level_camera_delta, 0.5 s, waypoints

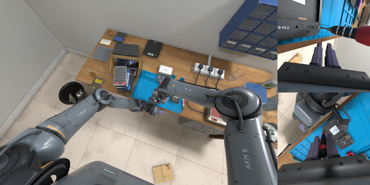R 157 783 236, 0 100 0, -66 0 75, 19. L 195 898 166, 80 59 -12, 54 -80 -26, 12. Camera 885, 0 93 36, 100 0 0

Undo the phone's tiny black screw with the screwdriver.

R500490500500500500481 L500500500
